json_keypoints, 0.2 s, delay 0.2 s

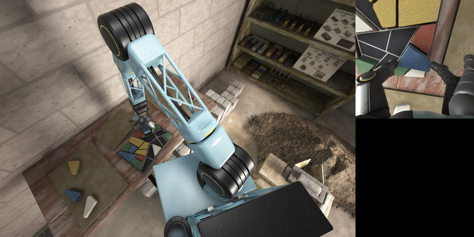R 564 240 79, 1 3 -100, 76 65 3, 82, tips 0 -55 176, 30 119 161, 0 50 178, -30 122 159. Base. Camera 6 181 1024, 49 -16 -85, -32 -95 0
{"arm": {"points": [562.5, 236.6, 199.1, 524.7, 207.2, 77.8, 602.7, 273.2, 80.5], "thumb": [0.0, -55.3, 176.2], "index": [30.3, 119.3, 160.9], "middle": [0.0, 50.2, 178.2], "ring": [-30.3, 122.0, 159.0]}, "base": [0.0, 0.0, 0.000]}

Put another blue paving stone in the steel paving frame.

{"arm": {"points": [561.3, 239.8, 176.5, 529.6, 214.0, 55.4, 596.8, 270.0, 57.6], "thumb": [0.0, -37.7, 174.8], "index": [30.3, 119.2, 161.0], "middle": [0.0, 23.9, 174.0], "ring": [-30.3, 122.1, 158.8]}}
